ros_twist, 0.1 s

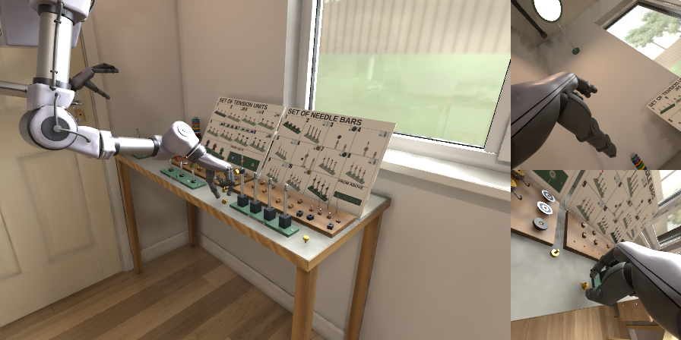R 316 -415 37, -5 -26 -96, 84 -53 10, 10, tips 15 29 125, 22 64 126, 5 44 74, -11 40 66, -27 38 59. L 289 257 330, 92 -15 -37, -34 20 -92, 96, tips 15 12 123, 26 -105 124, 5 -106 125, -16 -106 122, -40 -102 103. Base. Camera -230 -1058 434, 69 64 -35, 68 -73 1

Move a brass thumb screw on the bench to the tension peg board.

right_twist: {linear: {x: 0.006, y: -0.006, z: -0.030}, angular: {x: 0.00, y: 0.00, z: -0.09}}
right_gripper: {position: 0.010}
right_thumb: {thumb_x: 0.000, thumb_y: 0.000, thumb_z: 0.000}
right_index: {index_x: 0.000, index_y: 0.000, index_z: 0.000}
right_middle: {middle_x: 0.000, middle_y: 0.000, middle_z: 0.000}
right_ring: {ring_x: 0.000, ring_y: 0.000, ring_z: 0.000}
right_little: {little_x: 0.000, little_y: 0.000, little_z: 0.000}
left_twist: {linear: {x: 0.000, y: 0.000, z: 0.000}, angular: {x: 0.00, y: 0.00, z: 0.00}}
left_gripper: {position: 0.096}
left_thumb: {thumb_x: 0.000, thumb_y: 0.000, thumb_z: 0.000}
left_index: {index_x: 0.000, index_y: 0.000, index_z: 0.000}
left_middle: {middle_x: 0.000, middle_y: 0.000, middle_z: 0.000}
left_ring: {ring_x: 0.000, ring_y: 0.000, ring_z: 0.000}
left_little: {little_x: 0.000, little_y: 0.000, little_z: 0.000}
cmd_vel: {linear: {x: 0.000, y: 0.000}, angular: {z: 0.00}}
